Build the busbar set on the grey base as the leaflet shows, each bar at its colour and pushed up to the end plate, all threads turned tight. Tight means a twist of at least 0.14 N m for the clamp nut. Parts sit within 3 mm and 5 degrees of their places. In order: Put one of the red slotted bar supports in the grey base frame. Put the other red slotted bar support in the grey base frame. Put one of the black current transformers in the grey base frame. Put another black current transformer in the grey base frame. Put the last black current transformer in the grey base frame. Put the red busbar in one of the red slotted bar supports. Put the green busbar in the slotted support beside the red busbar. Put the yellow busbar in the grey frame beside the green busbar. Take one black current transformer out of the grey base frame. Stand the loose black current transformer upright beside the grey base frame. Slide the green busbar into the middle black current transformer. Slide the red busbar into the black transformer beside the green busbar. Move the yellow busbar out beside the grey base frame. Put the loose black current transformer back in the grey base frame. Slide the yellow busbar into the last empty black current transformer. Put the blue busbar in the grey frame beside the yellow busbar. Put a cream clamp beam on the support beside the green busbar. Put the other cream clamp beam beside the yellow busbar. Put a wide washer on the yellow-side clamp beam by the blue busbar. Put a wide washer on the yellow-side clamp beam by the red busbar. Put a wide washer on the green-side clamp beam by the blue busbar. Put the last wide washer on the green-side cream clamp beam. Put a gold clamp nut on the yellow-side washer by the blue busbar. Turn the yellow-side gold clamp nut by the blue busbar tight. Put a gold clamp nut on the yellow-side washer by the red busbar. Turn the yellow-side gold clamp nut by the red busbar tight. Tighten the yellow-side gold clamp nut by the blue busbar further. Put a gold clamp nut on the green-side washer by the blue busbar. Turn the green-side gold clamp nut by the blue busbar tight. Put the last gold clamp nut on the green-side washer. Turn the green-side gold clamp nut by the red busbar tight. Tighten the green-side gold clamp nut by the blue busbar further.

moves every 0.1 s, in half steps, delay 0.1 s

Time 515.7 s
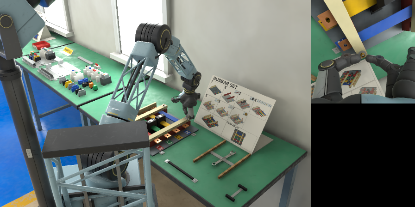C530 R538749644494598519469479593012t500481657i530624658m500517660r470624658e496604557

R502506502500404502500e561532492
R502506502500402502500
R500506502500398502500
R500504502502396502500t500504500m500496500
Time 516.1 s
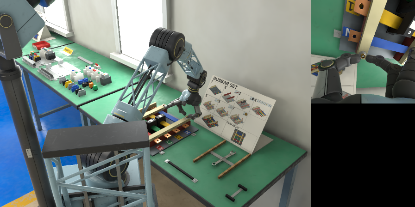C530 R538750644481598508410479539012t500481658i530625657m500517660r470625657e512613555

R501500504502396502500t500505500m500495500
R500500502500416500500m500495500
R500502500498452500500t500504500m500501500
R500500500500504500500t500499500m500497498r500499500
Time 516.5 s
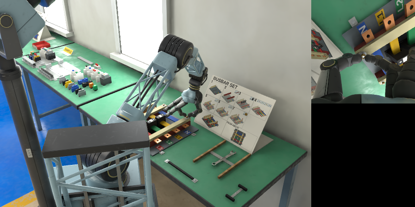C530 R538750644479598496404479482006t500485658i530625657m500514661r470625657e518620557

R500500498500562500500t500501498i500495504m500494496r500496503
R498500498500596498500t500503497i500493506m500489494r500493506
R498500498500608500500t500504497i500493506r500492506
R500500498500608500500i500492506m500490495r500492506e451458496
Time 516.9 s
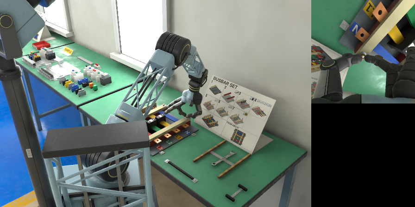C530 R538751644480598506407479529006t500485657i530620661m500514660r470620661e515616555

R500500498500602500500t500505498i500492506r500492506
R500500498500598500500i500492506r500492505
R500500498500596500500i500492505r500492505
R500500498498594498500i500492505r500492505
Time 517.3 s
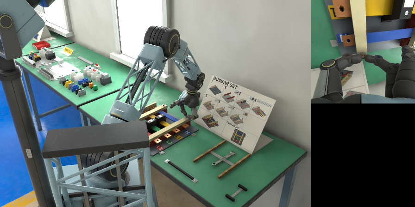C530 R538751644491598520461478590006t500485657i530609669m500514661r470608669e501606556

R498500498498590498500i500492505r500492505
R498500498500588500500i500492505r500492505
R500500500500580500500t500503498i500495502m500492496r500495503
R500500500498552500500t500501499i500501499m500497498r500502499
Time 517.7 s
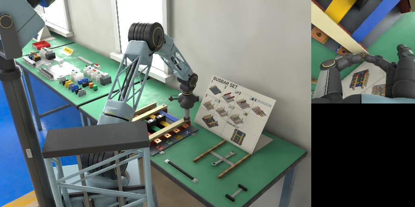C530 R538751644504598521524479595005t500485657i530600674m500514661r470599674e485604562

Rt500499500i500506497m500501500r500505497
R502500498500472500500
R502500498500434500500t500498500
R502500500500414500500m500502500e573506470
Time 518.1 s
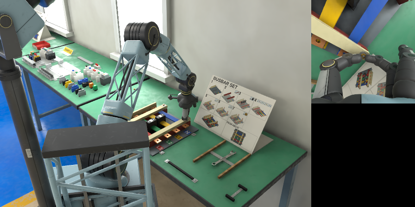C530 R538751644502598520510479597008t500484657i530606671m500516661r470604672e489604561

R500500502502408500500t500497500m500502499
R500500502502406502500m500502499
R502498500500404502500i500507495r500508495
R502498502500400502500i500510493m500501500r500514491
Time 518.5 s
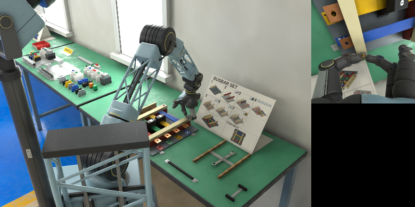C530 R538751644490598518453479586012t500482657i530606671m500517660r470605671e500606557

R500500502500398502500i500514489m500499500r500515490
R502500502500396502500t500501501i500513489r500513490e549540504
R502500504500396502500t500504501m500496500
R501500504500396500500m500495500
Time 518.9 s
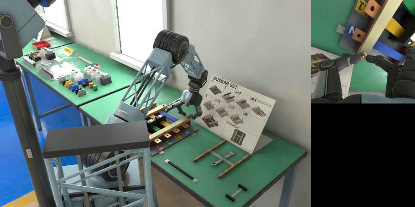C530 R538751644480598506406479528012t500482658i530621660m500517660r470622659e513613555

R500500502500418500500t500505500m500495500r500502498
R500500500500456500500t500504500m500499500
R500500500500512500500t500500499m500497498
R498500498500566500500t500502498i500498502m500493496r500499501
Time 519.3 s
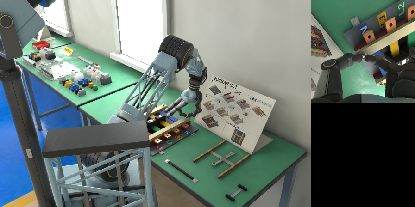C530 R538751644479598497403479487006t500486658i530624657m500515661r470622659e517619557

R498500498500598500500t500503497i500495505m500489494r500495504
R498500496500608500500t500504497i500492506r500492507
R500500498500606500500t500506496i500492506r500491507
R500500498500602500500t500506497i500492506r500492506
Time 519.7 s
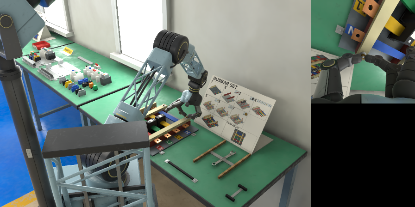C530 R538751644482598510416479550006t500485658i530618662m500514661r470616664e513613555

R500500498500598500500i500492505r500492505
R498500498500594500500i500492505r500494504e430472517
R498500498498592500500i500492505r500494503
R498500500498590498500i500492504m500489494r500494503
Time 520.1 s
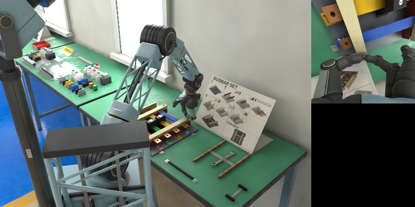C530 R538751644493598520470479593005t500485658i530608668m500514661r470607670e500606556

R500500500498588498500i500493504r500495503
R500500500500578500500i500493504r500494503
R500500500500546500500
Ri500495503
